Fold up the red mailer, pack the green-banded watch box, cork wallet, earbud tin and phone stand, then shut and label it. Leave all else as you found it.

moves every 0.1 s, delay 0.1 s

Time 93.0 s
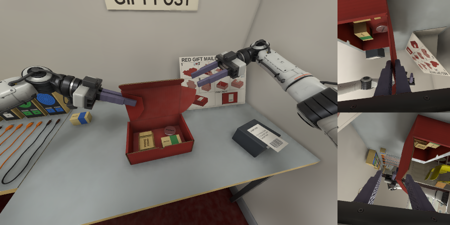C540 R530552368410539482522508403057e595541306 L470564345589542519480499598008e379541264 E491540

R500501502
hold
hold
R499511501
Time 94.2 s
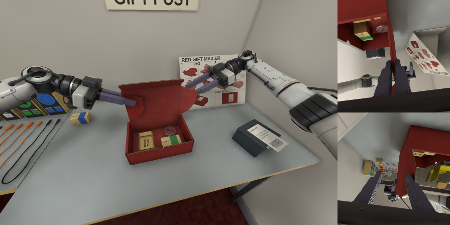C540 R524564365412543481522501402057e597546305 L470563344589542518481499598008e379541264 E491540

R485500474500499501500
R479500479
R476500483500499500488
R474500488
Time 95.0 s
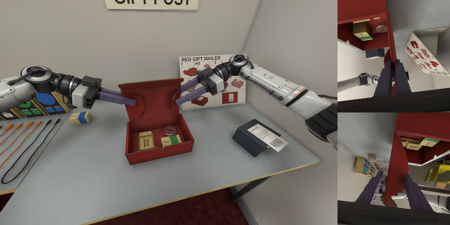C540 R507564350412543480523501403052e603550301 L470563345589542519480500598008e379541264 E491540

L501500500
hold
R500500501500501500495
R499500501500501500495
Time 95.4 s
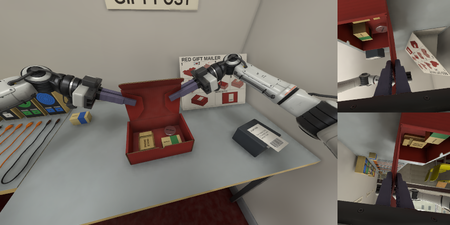C540 R502563352412542479523501403010e600549303 L470563345589542519480499598008e379541264 E491540

R499500501501501500495
hold
hold
R501501494509501502500 L502501492508500502500
R503502487517501504500 L504502485516500504500
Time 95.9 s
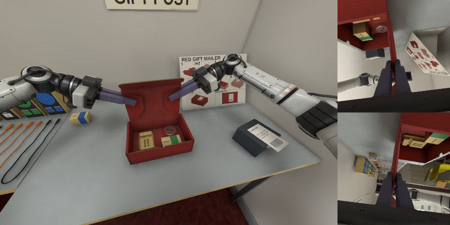C540 R502563352412542479524501403009e600549303 L470563345589542519480499598008e379541264 E491540

R504503483520501505500 L505504482519500505500
R504505484520501505500 L505506483519500505500
R504506484520501505500 L504507483519501504500
R503507485520501505500e524504476 L504508484519501504500
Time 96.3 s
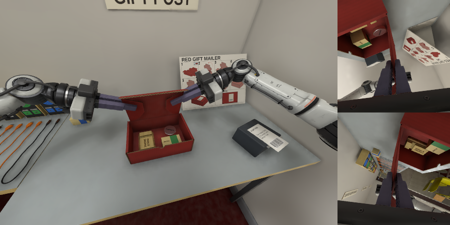C540 R504564346409541489523526406009e611553294 L471564339586541530480474594008e373542254 E491540

R503508486520501505500 L504510485519500505500
R503509486519501505500 L504511485519500505500
R503510487519501505500 L503512486519501505500
R503510488518501505510 L503512488517501504500
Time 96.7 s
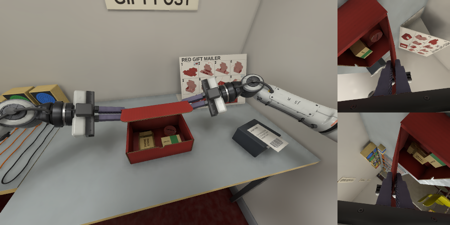C540 R505569339406535503519558421009e621556283 L473568331583535543483442579008e369545244 E491540

R502508491511500503506 L502508492510500502500
R501506495503500502521
R501506496
R503505495499500500516
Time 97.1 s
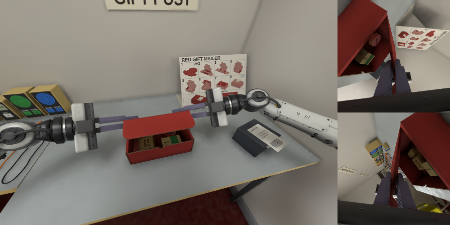C540 R506572335405530509516572433015e625558277 L474571328582530549486428568008e368547240 E491540

R514501494
R527498494499500500524 L499500502499499500500
R532493495
R530491495498500499504 L499501501
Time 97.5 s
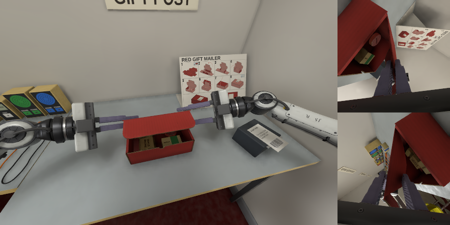C540 R511572333405529509516572432041e629556272 L474571328582531548486429569008e368547240 E491540

R523485497489500492500
R516480499479501485500
R505477502472503480500
R495476504468504477500
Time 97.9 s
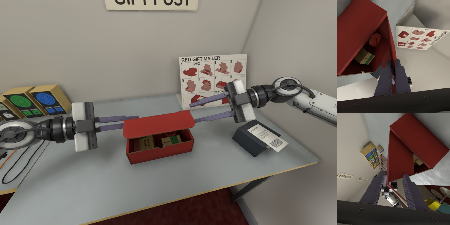C540 R523566331409541504522558421045e631550270 L474571328582531548486429569008e368547240 E491540

R490476504467504476500
R488476502467504476500e451471556
R481479499467504476500e444466549 Le500499500
R472484496470504478500
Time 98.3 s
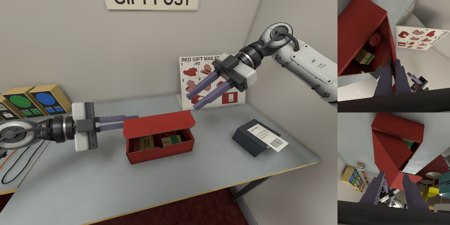C540 R520555332428567481528503404045e613542294 L474571328582531548486429569008e368547240 E491540

R460496490481503486500
R452509485492501494500
R450516482
R454518483
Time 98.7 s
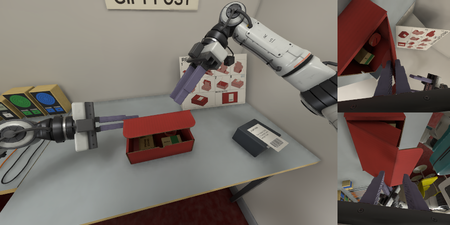C540 R506551329443573462522469408045e592534307 L474571328582531548486429569008e368546240 E491540

R472518487503501501500
R490518492504501502500
R499511496503500502500
R500504499
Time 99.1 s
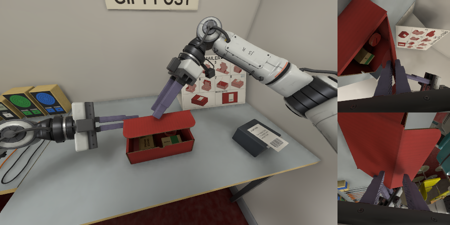C540 R490560322443574464521471407045e588537309 L474571328582531548486429569008e368546240 E491540

hold
hold
R500505500508500502500 L499502500501500500500
R501508500516500504500 L499503499502500500500
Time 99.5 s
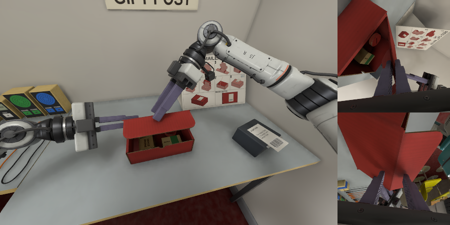C540 R490561322442574466522473406045e589538309 L474571328582530548486428568008e368546240 E491540

R501509500518500504500 L500502499502500500500
R501510501518500504500e521500490 L500502499501500501500
R500511502519500505500 L500502499501499501500
R501511502519500504500 L500502499502499500500
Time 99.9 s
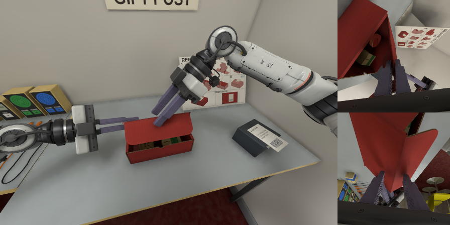C540 R490564322438576484523498403045e598539305 L474572327582530549488425566008e368547239 E491540

R500513503519500504500 L500501499502500499500
R500516505519500504500 L500500499501500499500
R500517505519500503500 L501500498501500499500
R500516505519500503500 L502501497502501500500
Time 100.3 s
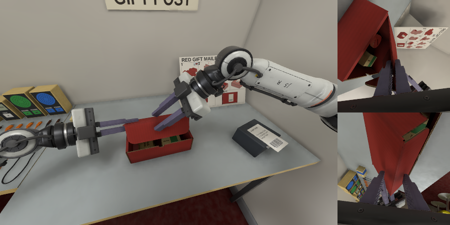C540 R490569322432573506522528406045e606541300 L473574327581529551488423562008e367547238 E491540

R500515502517500504500 L503504495506501501500
R501515498514500503500 L503507494510501501500
R501515496511501502500 L503509493511501502500
R502515495509501502500 L503509493511501502500
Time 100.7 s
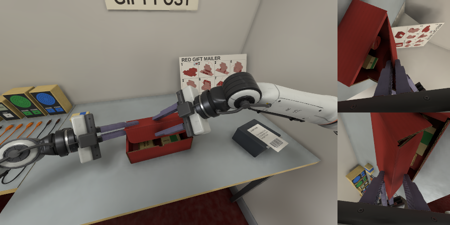C540 R491575322428565525519553418046e612545295 L474576325580524555490415552008e367550236 E491540

R502513492506500501500 L504509493511501502500
R503511490503500500500 L503509494511501502500
R501506493 L502507497507501502500
R500503497
